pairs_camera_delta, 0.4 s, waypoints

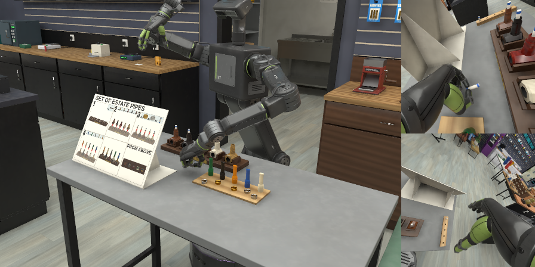R -207 -393 1678, -1 94 34, -83 18 -52, 96, tips 15 -12 123, 21 106 124, 4 106 125, -13 107 122, -28 104 102. L -33 137 1479, 7 83 55, 96 10 -27, 0, tips 18 -36 106, 19 -55 107, 7 -44 67, -10 -41 60, -21 -40 54. Base. Camera 642, 1 -94 -34

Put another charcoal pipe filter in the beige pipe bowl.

R: position x=+0 y=+0 z=+0 | L: position x=-36 y=-63 z=-107 rotation rx=-5.1 ry=-14.6 rz=+23.9 thumb thumb_x=+0 thumb_y=-1 thumb_z=+0 index index_x=+0 index_y=+2 index_z=-1 middle middle_x=+0 middle_y=+0 middle_z=+0 ring ring_x=+0 ring_y=+0 ring_z=+0 little little_x=+0 little_y=+0 little_z=+0 | base forward=+0 left=+0 turn_left=+0.0
